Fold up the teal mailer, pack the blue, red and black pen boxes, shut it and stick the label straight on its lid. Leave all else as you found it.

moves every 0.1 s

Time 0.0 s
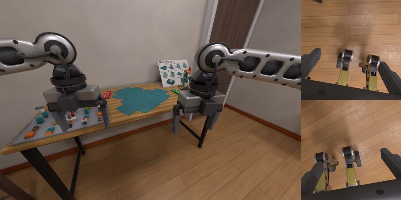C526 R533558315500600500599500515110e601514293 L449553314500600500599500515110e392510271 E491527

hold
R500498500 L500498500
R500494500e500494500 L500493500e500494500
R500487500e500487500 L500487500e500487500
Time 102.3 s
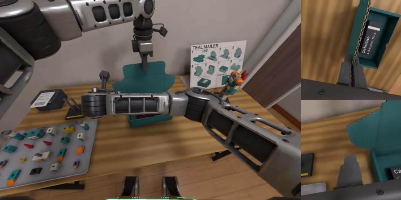C547 R451585337483564575598500522000e532558301 L492563358499600501523501403002e440512308 E500548

R481500535
R495500530
R506500518
R511500506
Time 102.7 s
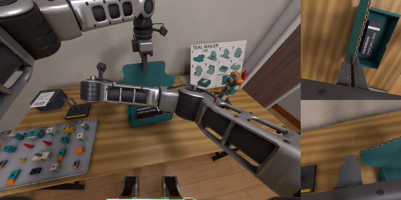C547 R447585349483564575597500522000e528555301 L492562358499600501523501403002e440512308 E500548

R510500498
R508500493
R509500489
R512500486
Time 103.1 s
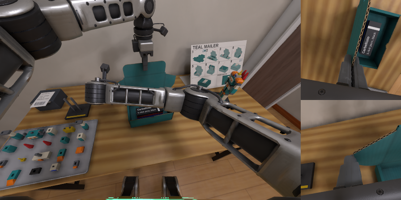C547 R450585346481564575597501524000e532557301 L492562358500600501523501403002e440512308 E500548

R517500485e515501504
R522500485e519502504
R525500489
R527500493500501499500
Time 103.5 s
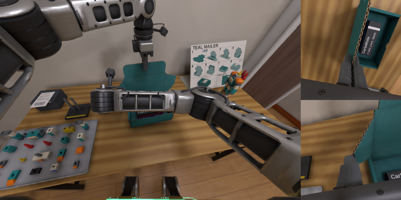C547 R458585338481564575597501524000e540559303 L492563358500600501523501403002e440512308 E500548

R529501499
R529501504
R526501509
R524501513
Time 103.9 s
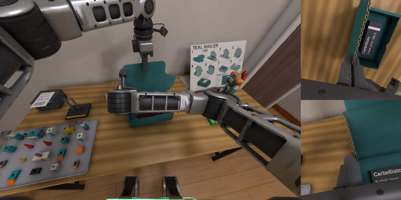C547 R468585338482564575597501523000e550560303 L492563358499600501523501403002e440512308 E500548

R520501519e521495503
R516501523
R510500526
R505500525
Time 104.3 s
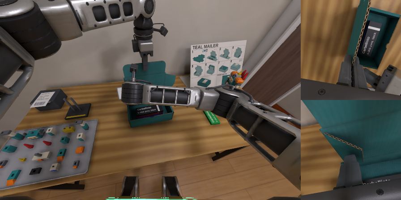C547 R476585348482564575597500523000e557558304 L492562358500600501523501403002e440512308 E500548

R501500516
R500500503
R498500487
R494501474e494503499
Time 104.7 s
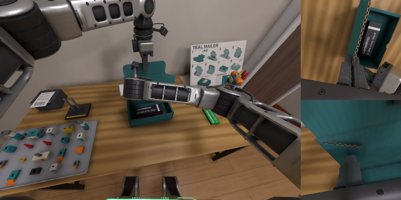C547 R476585349482564575597500523000e557558304 L492562358500600501523501403002e440512308 E500548

R485500471e485502499
R480500474e479503499
R486501471e484505498
R499501470
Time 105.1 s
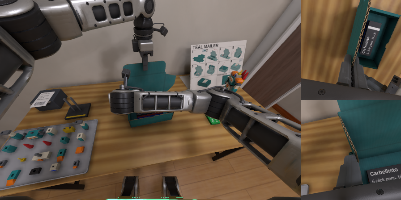C547 R470585336482564575597500523000e551560304 L492562358500600501523501403002e440512308 E500548

R518500484
R534501502
R541501510
R542500510e544495496
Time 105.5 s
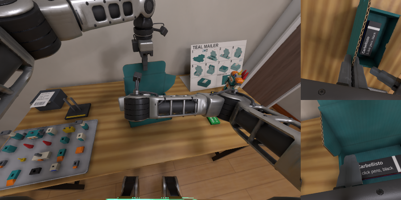C547 R482585334482564575597500523000e563561303 L492562358500600501523501403002e440512308 E500548

R541500509e544493494
R541500510e544493490
R542501510e543492487
R540501509
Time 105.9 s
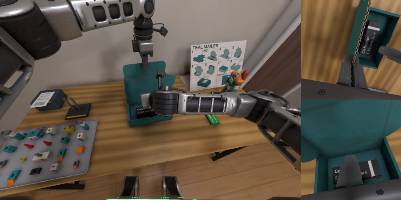C547 R498585337482564575597500523000e582558298 L492563358500600501523501403002e440512308 E500548

R532500508
R523500506
R512500503
hold
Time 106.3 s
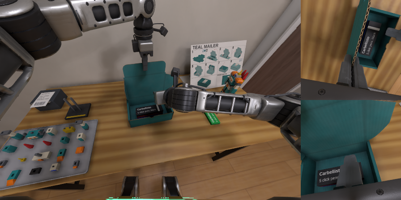C547 R511585340482564575597500523000e593556294 L492562358500600501523501403002e440512308 E500548

hold
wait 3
R499501501
hold
hold
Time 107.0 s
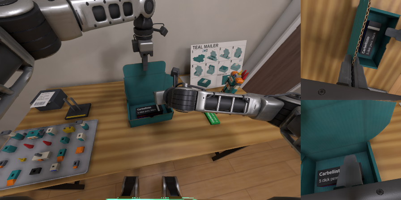C547 R511585340482564575597500523000e593556294 L492562358500600501523501403002e440512308 E500548

hold
R517500510
R535500521 L499505500
R542500525
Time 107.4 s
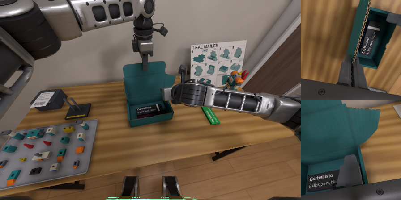C547 R521585346482564575597500523000e599554290 L492562358500600501523501403002e440512308 E500548

R541500525e529483480
R541501525
R538501526
R524500533
